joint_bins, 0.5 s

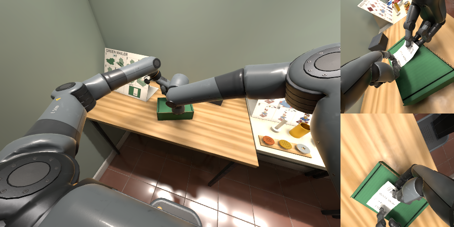R joints 111 19 -108 87 98 -51 -114, 607 129 898, 75 29 -60, -55 -24 -80, 0, tips 17 40 123, 24 55 124, 6 54 123, -14 43 56. L joints 63 58 -56 76 105 -66 -46, 666 227 893, -1 5 -100, -35 93 6, 0, tips 35 -77 94, 30 -112 117, 6 -40 65, -13 -37 59. Torso joints 599. Head 18 47. Camera 127 25 1353, 65 21 -73, 31 -95 0

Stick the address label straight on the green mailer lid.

127 128 128 127 128 128 127 33 128 123 128 129 135 128 128 133 129 128 127 132 115 141 129 159 123 139 142 0 128 128 128 128 130 130 128 128 128 128 128 128 128 128 128
